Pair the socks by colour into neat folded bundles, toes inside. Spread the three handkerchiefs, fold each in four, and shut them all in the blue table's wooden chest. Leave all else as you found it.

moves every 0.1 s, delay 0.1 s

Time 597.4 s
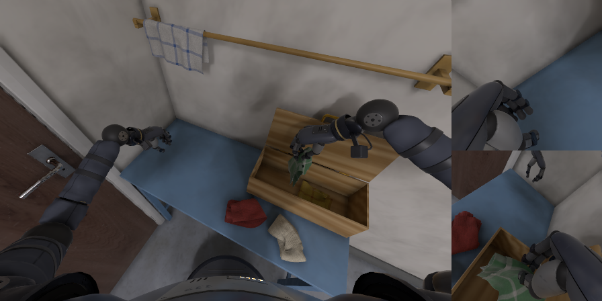C551 R569611336505600498411505544000t516542622i522556625m504555625r487550622l473552609e636568265 L437641372514599508456514411024t515473624i521433625m504434625r487433621l473431609e400607271 E500552

R532504488500500499500
R531505489499500499500
R530505489499500499500
R530507489
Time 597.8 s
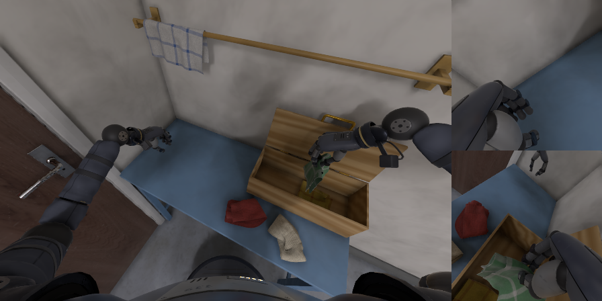C551 R583613331506600497411507544000t516542622i522556625m504555625r487550622l473552609e640559255 L437641372514599508456514411024t515473624i521433625m504434625r487433621l473431609e400607271 E500552

R530511488499500499500
R530515487
R529519488500500499500
R527522489500500498500
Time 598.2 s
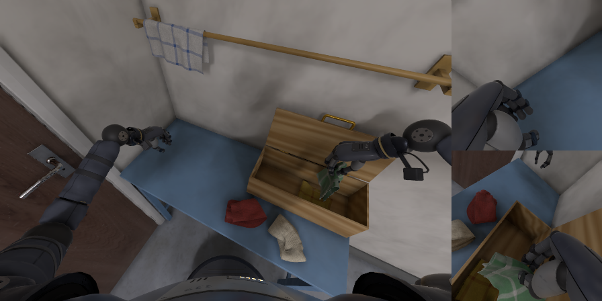C551 R597620326507600497411508544000t516542622i522556625m504555625r487550622l473552609e642550248 L437641372514599508456514411024t515473624i521433625m504434625r487433621l473431609e400607271 E500552

R523525491499500498500
R519526493499500498500
R513529493498500497500
R509530495498500496500
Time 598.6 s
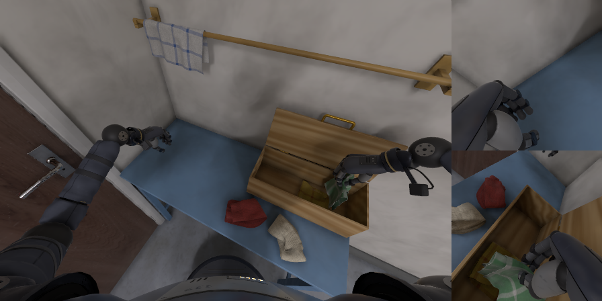C551 R606632322511599495411512544000t516542622i522556625m504555625r487550622l473552609e642550247 L437641372514599508456514411024t515473624i521433625m504434625r487433621l473431609e400607271 E500552

R505526497498500496500
R503519499499500496500
R501510499i498487495
hold
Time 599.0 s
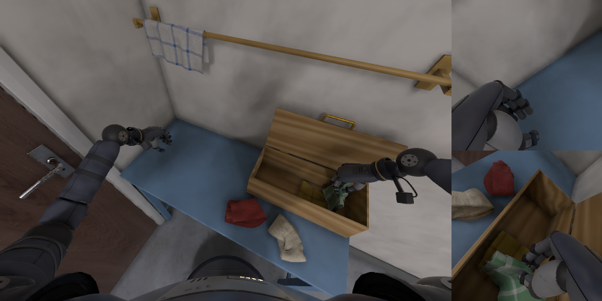C551 R607640321515599493412517544000t516542622i521556625m504555625r487550622l473552609e642555248 L437641372514599508456514411024t515473624i521433625m504434625r487433621l473431609e400607271 E500552

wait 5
R500500500
hold
hold
R497500502499500500500
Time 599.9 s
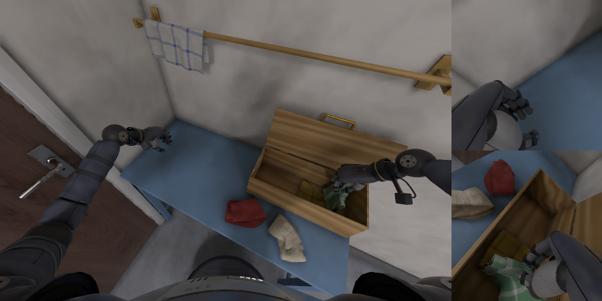C551 R607640321516599493412517544000t515542622i520556625m504555625r487550622l473552609e642555248 L437641372514599508456514411024t515473624i521433625m504434625r487433621l473431609e400607271 E500552

R493501503499501499500
R489502505499501498500
R487504506499500498500
R487506506498500498500
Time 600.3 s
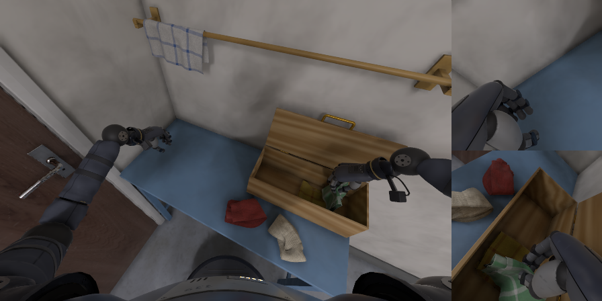C551 R604641323517598491412519544000t515542622i520556625m504555625r487550622l473552609e641559251 L437641372514599508456514411024t515473624i521433625m504434625r487433621l473431609e400607271 E500552

R489508505499500498500
R490511505499500497500
R491512505499500497500
R491512505499500497500e496511510
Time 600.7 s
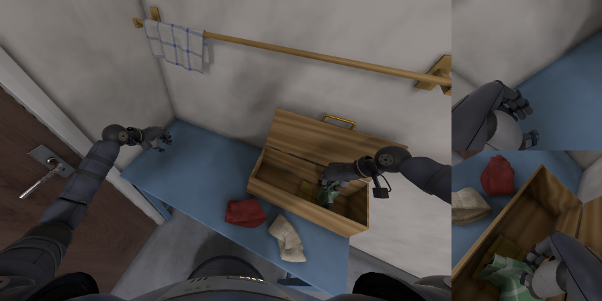C551 R599645325521597489413524544000t515542622i520556625m504555625r487550622l473552609e639566255 L437641372514599508456514411024t515473624i521433625m504434625r487433621l473431609e400607271 E500552

R490511505498500497500
R489511505498500497500
R489511505498500497500
R489510505499500496500
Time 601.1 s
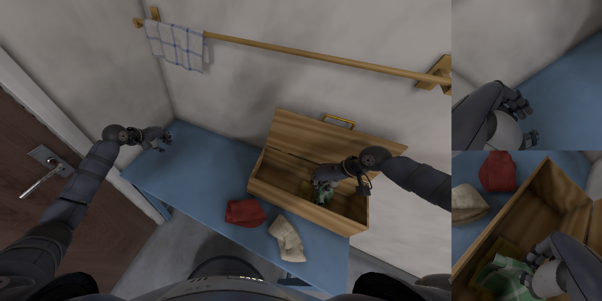C551 R595650327525596486414529543000t515542622i520556625m504555625r487550622l473552609e637572260 L437641372514599508456514411024t515473624i521433625m504434625r487433621l473431609e400607271 E500552

R489510505498500496500
R489510506498500496500
R489510506498500496500
R489511505498500496500
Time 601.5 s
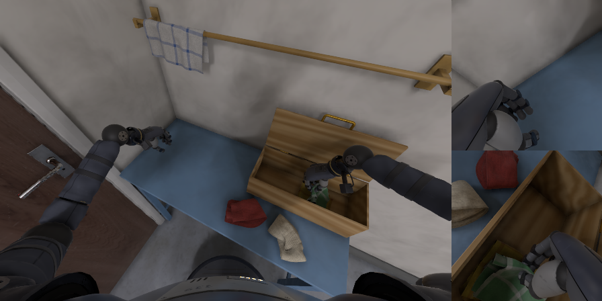C551 R590655329531594484417535542000t515542622i520556625m504555625r487550622l473552609e633578265 L437641372514599508456514411024t515473624i521433625m504434625r487433621l473431609e400607271 E500552

R489511505499500496500
R489510506499500497500
R489510506498500497500
R489510505498500496500
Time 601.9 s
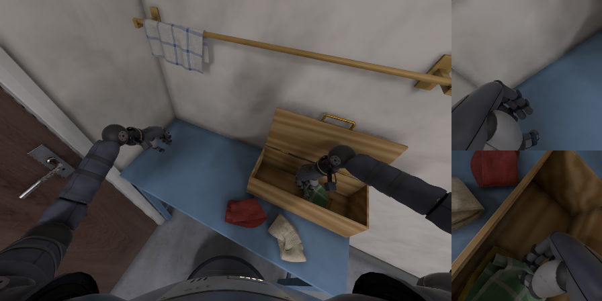C551 R586660332536591481419541541000t515542622i520556625m504555625r487550622l473552609e628584270 L437641372514599508456514411024t515473624i521433625m504434625r487433621l473431609e400607271 E500552

R488510505498500496500
R489510506498500496500
R488509506499500497500
R488509506499500497500
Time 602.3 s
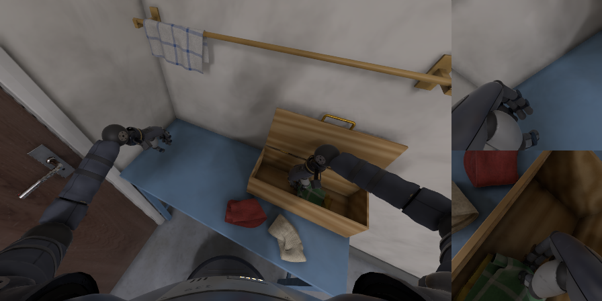C551 R581664334542588478421547540000t515542622i520556625m504555625r487550622l473552609e623588275 L437641372514599508456514411024t515473624i521433625m504434625r487433621l473431609e400607271 E500552

R488508506498500497500
R491506505498500497500
R493505503
R496503501500499499500
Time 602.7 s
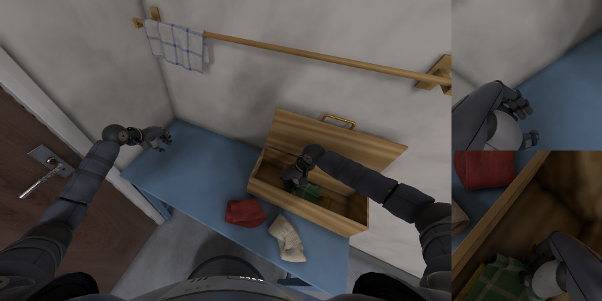C551 R576667336545586476423551539000t515542622i520556625m504555625r487550622l473552609e618592280 L437641372514599508456514411024t515473624i521433625m504434625r487433621l473431609e400607271 E500552

hold
hold
Ri500487495
Rt502509497i500492497m500499499r500504500l499504500
Rt500496500i500502499m500505500r500510500l499508500
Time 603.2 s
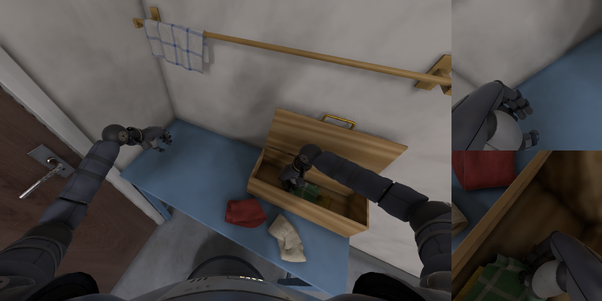C551 R576668337546586476423552538000t515542622i521556625m504555625r487551622l473552609e618592280 L437641372514599508456514411024t515473624i521433625m504434625r487433621l473431609e400607271 E500552

Rt500487502i500508500m500510500r500514500l500511500
Rt500485502i500509500m500510500l500509500
Rm500506501r500506500l500508500
Rl500505500
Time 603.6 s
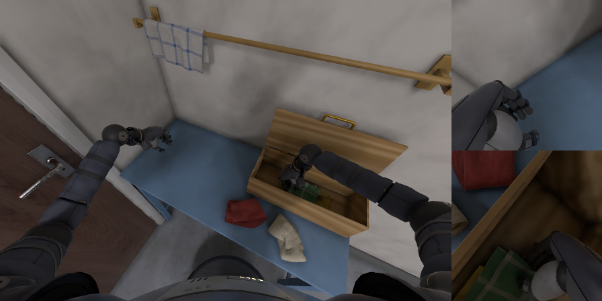C551 R576668337546586476423552538019t515530624i521564625m504565625r487564622l472564609e618592280 L437641372514599508456514411024t515473624i521433625m504434625r487433621l473431609e400607271 E500552

Rt500499500
hold
R499499501
hold
R497500501
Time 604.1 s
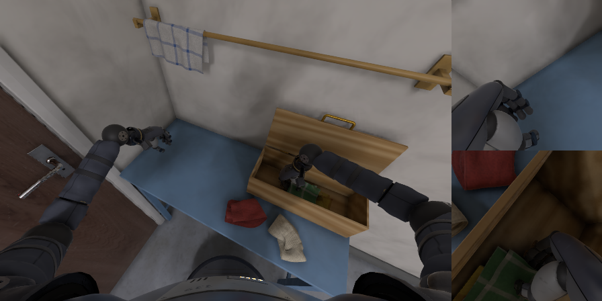C551 R575668337546586476423552538023t515528624i521566625m504566626r487565622l472568609e617592280 L437641372514599508456514411024t515473624i521433625m504434625r487433621l473431609e400607271 E500552

R496499502
R494499503
R492500504
R491500504
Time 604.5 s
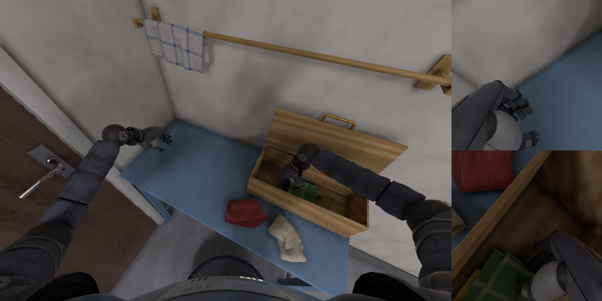C551 R573667338546586476423552538023t515528624i521566625m504566626r487565622l472568609e616593282 L437641372514599508456514411024t515473624i521433625m504434625r487433621l473431609e400607271 E500552

R491499505
R491497505
R491495504
R493493503
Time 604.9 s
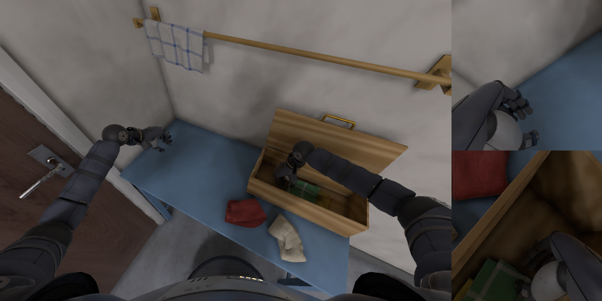C551 R569667340546586476423552538023t515528624i521566625m504566626r487565622l472568609e613593284 L437641372514599508456514411024t515473624i521433625m504434625r487433621l473431609e400607271 E500552

R494492503
R495489502502501503500
R497486500503501505500
R498481499504502507500
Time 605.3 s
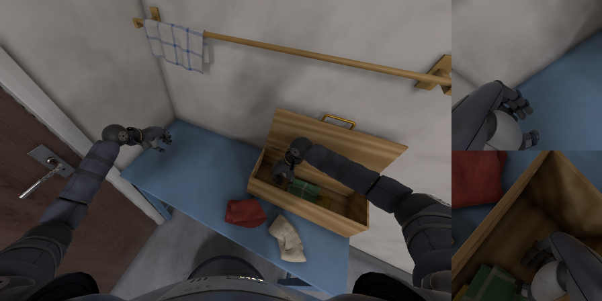C551 R567662341543587478422549540023t515528624i521566625m504566626r487565622l472568609e615592284 L437641372514599508456514411024t515473624i521433625m504434625r487433621l473431609e400607271 E500552

R497476499506503510500
R497473498506504511500
R498473498506504510500
R498474498506505509500
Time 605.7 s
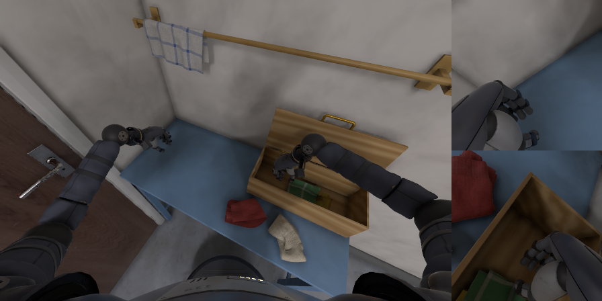C551 R565652341529594484418534547023t515528624i521566625m504566626r487565622l472568609e622588278 L437641372514599508456514411024t515473624i521433625m504434625r487433621l473431609e400607271 E500552

R498473498505506509500
R498473497505507509500
R498474497506507509500
R499479497505506507500
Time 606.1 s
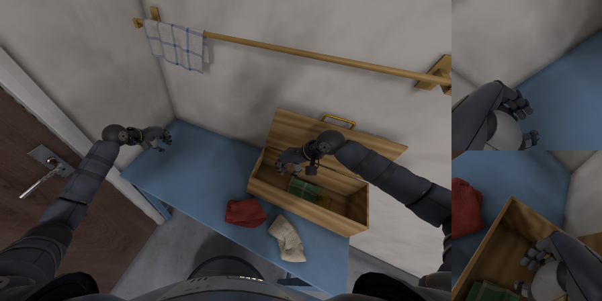C551 R563640340515598490420518557023t515528624i521566625m504566626r487565622l472568609e628583271 L437641372514599508456514411024t515473624i521433625m504434625r487433621l473431609e400607271 E500552

R499485498503505505500
R499492499
hold
hold
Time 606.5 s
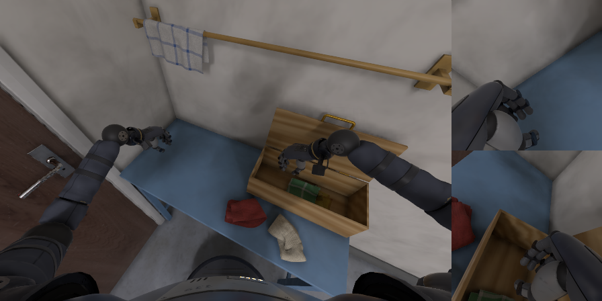C551 R563634339508599494422510562023t515528624i521566625m504566626r487565622l472568609e630581269 L437641372514599508456514411024t515473624i521433625m504434625r487433621l473431609e400607271 E500552

hold
R504499498500503500500
R508497497501506501500
R511497495502510501500
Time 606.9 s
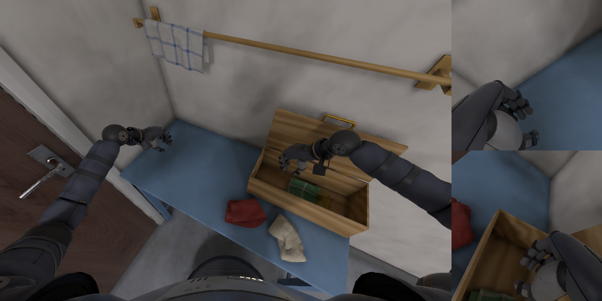C551 R564634339507600494425509566023t515528624i521566625m504566626r487565622l472568609e631580267 L437641372514599508456514411024t515473624i521433625m504434625r487433621l473431609e400607271 E500552

R514497494502512501500
R516497494502513501500
R515498494502513502500
R514498494501513502500
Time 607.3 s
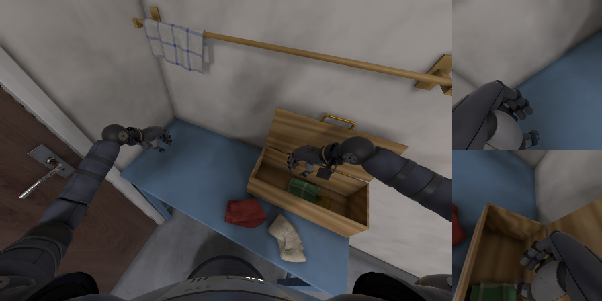C551 R571633336504600496439506579023t515528624i521566625m504566626r487565622l472568609e636575260 L437641372514599508456514411024t515473624i521433625m504434625r487433621l473431609e400607271 E500552

R515498495501513501500
R515499495502513501500
R515499495502513501500
R514499495501513501500
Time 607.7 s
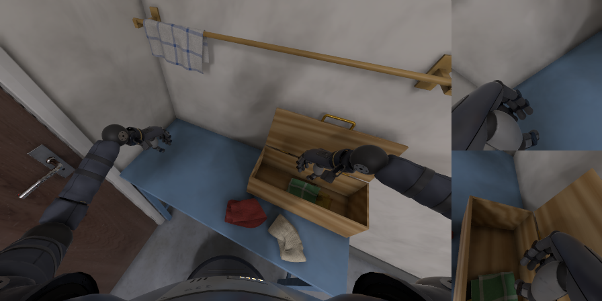C551 R577632334502600498457503590023t515528624i521566625m504566626r487565622l472568609e639568254 L437641372514599508456514411024t515473624i521433625m504434625r487433621l473431609e400607271 E500552

R514500495501513501500
R514500495501512500500
R514500495501512500500
R514500495502513501500
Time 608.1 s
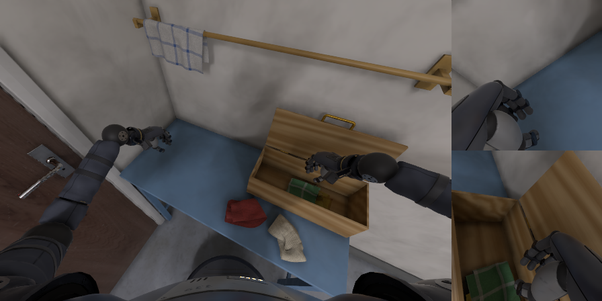C551 R584632332500600499475501597023t515528624i521566625m504566626r487565622l472568609e641563250 L437641372514599508456514411024t515473624i521433625m504434625r487433621l473431609e400607271 E500552

R514501495502513501500
R515502494501514500500
R516503494501515500500
R517505495502516500500
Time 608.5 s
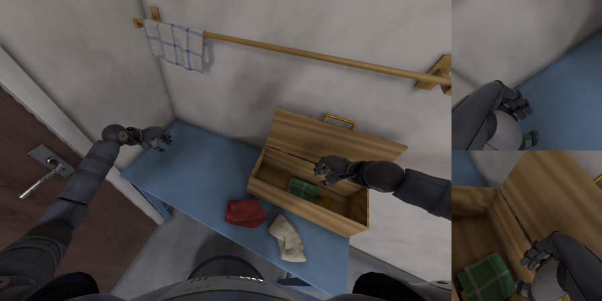C551 R590633330500600502496498600023t515528624i521566625m504566626r487565622l472568609e642557247 L437641372514599508456514411024t515473624i521433625m504434625r487433621l473431609e400607271 E500552

R516507494502517500500
R516509494501518499500
R516510494501517499500
R515510495502516500500
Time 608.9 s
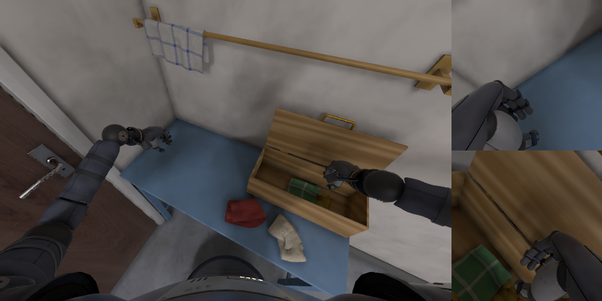C551 R598636328501600504522495597023t515528624i521566625m504566626r487565622l472568609e642557246 L437641372514599508456514411024t515473624i521433625m504434625r487433621l473431609e400607271 E500552

R514511496501515500500
R512513497501512499500
R510514497501510499500
R507514498500508499500
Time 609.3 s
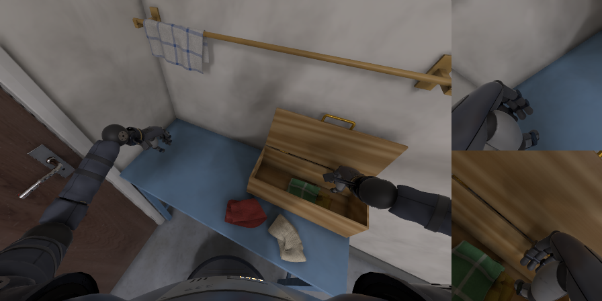C551 R603642326503600506541493591023t515528624i521566625m504566626r487565622l472568609e641561246 L437641372514599508456514411024t515473624i521433625m504434625r487433621l473431609e400607271 E500552

R505515500500505500500e497512504
R503518502
R501520503
R501525502
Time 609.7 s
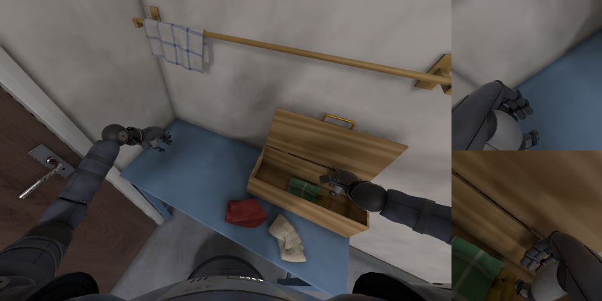C551 R605650327503600506545493589023t515528624i521566625m504566626r487565622l472568609e640566247 L437641372514599508456514411024t515473624i521433625m504434625r487433621l473431609e400607271 E500552

R501527502
R501523502
R501517501
R500509500
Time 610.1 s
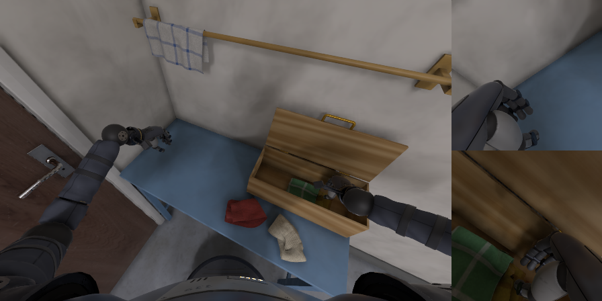C551 R605660328503600506545494589023t515528624i521566625m504566626r487565622l472568609e638574247 L437641372514599508456514411024t515473624i521433625m504434625r487433621l473431609e399607271 E500552

hold
hold
R500500500
R500502500
R500504499
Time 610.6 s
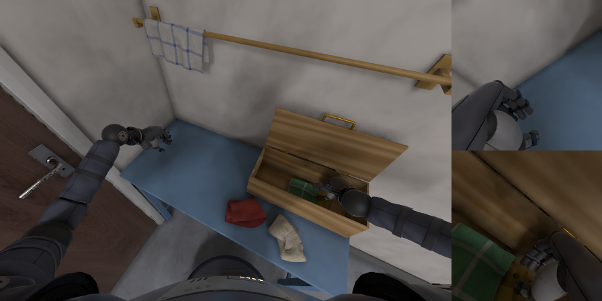C551 R605661328503600506545493589023t515528624i521566625m504566626r487565622l472568609e637575247 L437641372514599508456514411024t515473624i521433625m504434625r487433621l473431609e400607271 E500552

R499505499
R499505499499500500500
R499505500
R499505500
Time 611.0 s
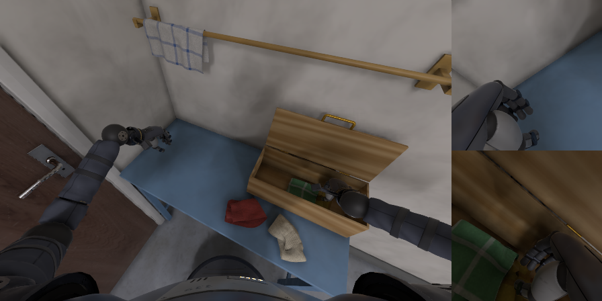C551 R605663327503600505545494589023t515528624i521566625m504566626r487565622l472568609e637577247 L437641372514599508456514411024t515473624i521433625m504434625r487433621l473431609e400607271 E500552

R500506500
R500506500
R499505500
R498505500
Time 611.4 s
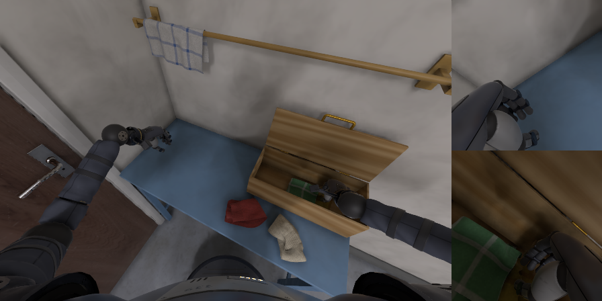C551 R605666327503600505545494589023t515528624i521566625m504566626r487565622l472568609e636579247 L437641372514599508456514411024t515473624i521433625m504434625r487433621l473431609e400607271 E500552

R499505500
R499505501
R499504501
R499503500
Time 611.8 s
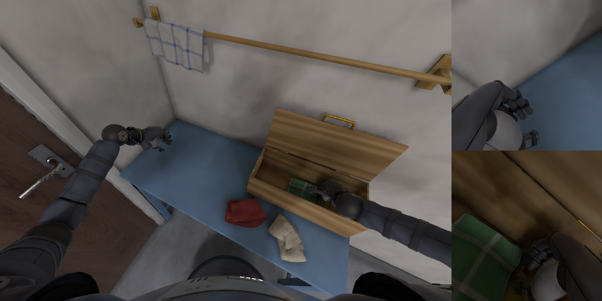C551 R604668328503600505545494589023t515528624i521566625m504566626r487565622l472568609e635581247 L437641372514599508456514411024t515473624i521433625m504434625r487433621l473431609e400607271 E500552

hold
R500500500
hold
Rt500502500i500498500m500497499r500497500l500497500
Rt500504500i500496500m500494499r500494500l500495500
Ri500496500l500495500
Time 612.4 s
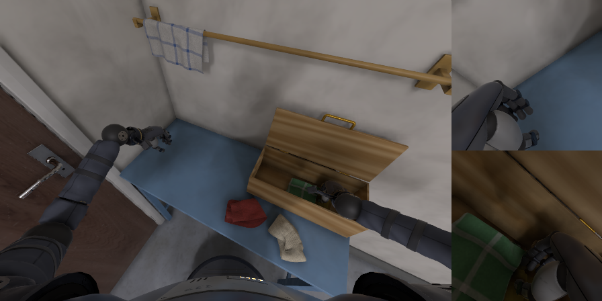C551 R604668328503600505545494589019t515530624i521564625m504563625r487563622l472565609e635581247 L437641372514599508456514411024t515473624i521433625m504434625r487433621l473431609e400607271 E500552

Rt500503500i500495500m500496500r500494500l500495500
Rt500503500i500495500m500496500r500494500l500495500
Rt500503500i500495500m500496500r500494500l500495500
Rt499503500i500495500m500496500r500494500l500495500
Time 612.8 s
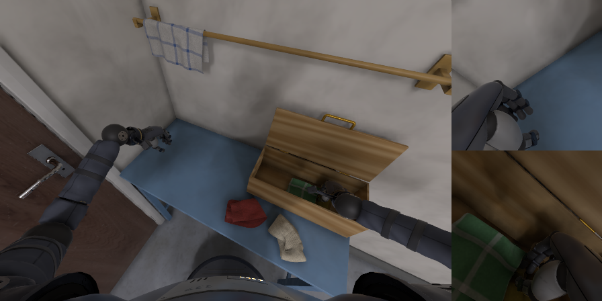C551 R604668328503600505545494589009t516534624i521558625m504557625r487555622l472559609e635581247 L437641372514599508456514411024t515473624i521433625m504434625r487433621l473431609e400607271 E500552

Rt499503500i500495500m500496500r500494500l500495500
Rt500504500i500495500m500496500r500494499l500495500
Rt500504500i500494499m500496500l500495500
Rt500504500i500494499m500495500l500495500
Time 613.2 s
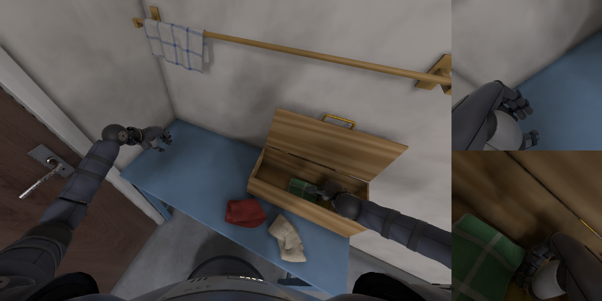C551 R604668328503600505545494589000t515538624i521552626m504553625r487548621l472553609e635581247 L437641372514599508456514411024t515473624i521433625m504434625r487433621l473431609e400607271 E500552

Rt500504500i500495499m500495500r500499500
Rt500505500i500495499m500495500
Rt500506500
Rt500507500
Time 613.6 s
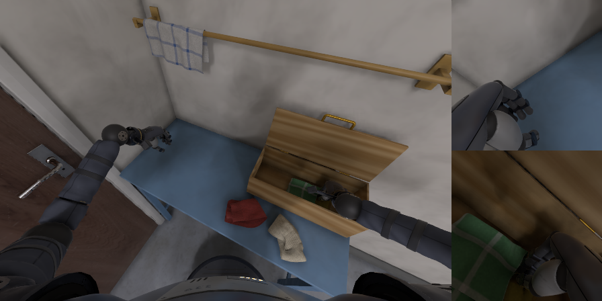C551 R604668328503600505545494589000t515538626i521551626m504548626r487547621l472549609e635581247 L437641372514599508456514411024t515473624i521433625m504434625r487433621l473431609e400607271 E500552

Rt501508497i499495498m500498499
Rt501514495i499492497m500496498
Rt502517493i499489496m500496498
hold
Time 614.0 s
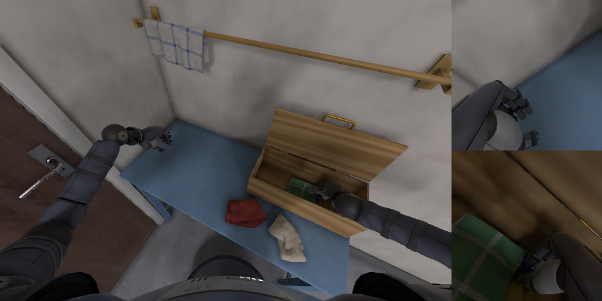C551 R604668328503600505545494589000t514541625i522551626m504546625r487547621l472549609e635581247 L437641372514599508456514411024t515473624i521433625m504434625r487433621l473431609e400607271 E500552

hold
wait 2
R502500499
R503500498
R504500498
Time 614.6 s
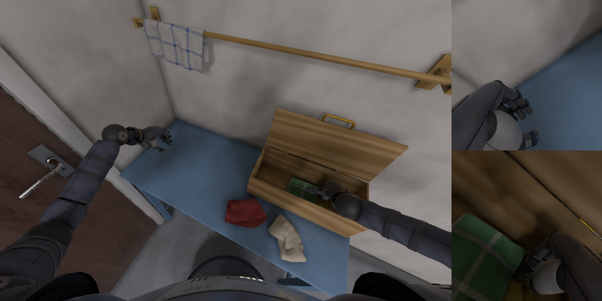C551 R605668327503600505545494589000t514542624i523550626m504545625r487547621l472549609e635581247 L437641372514599508456514411024t515473624i521433625m504434625r487433621l473431609e400607271 E500552

R505499498
R505499498
R505500498
R505500498
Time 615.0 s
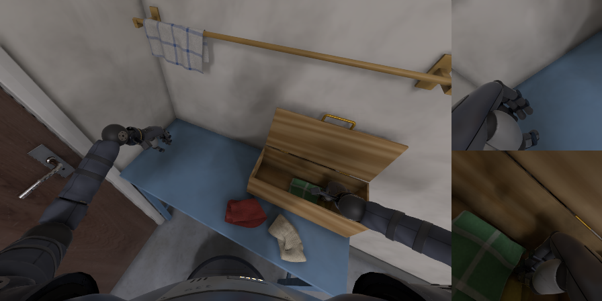C551 R607668326503600505545494589000t514542624i523550626m504546625r487547621l472549609e636579246 L437641372514599508456514411024t515473624i521433625m504434625r487433621l473431609e400607271 E500552

R505500497
R505500497
R505500498
R504500499
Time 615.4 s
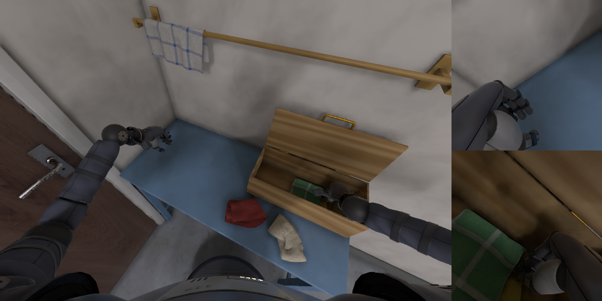C551 R609668325503600505545494589000t514542624i523550626m504546625r487547621l472549609e637577246 L437641372514599508456514411024t515473624i521433625m504434625r487433621l473431609e400607271 E500552

R502500499
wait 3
Rt502511496i498494497m500500499r500502500l500502500
Rt501500499i499504500m500508501r500508500l499509501
Rt501490500i499507499m500512501r500512500l499516501
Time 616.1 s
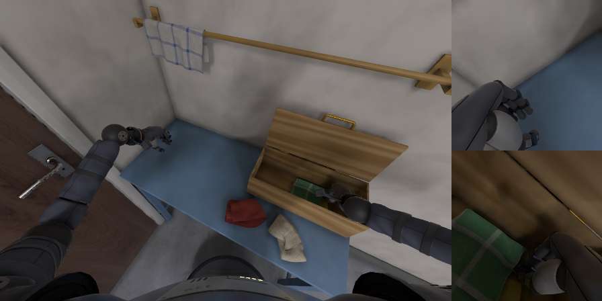C551 R610668325503600505545494589000t514541625i522550625m504546625r487548621l472550609e637577246 L437641372514599508456514411024t515473624i521433625m504434625r487433621l473431609e400607271 E500552

Rt502488500i499515501m500513501r500516501l500513500
Rt502489500i499516500m500512500r500511500l501506499
Rt500495500i500509500l501504499
hold
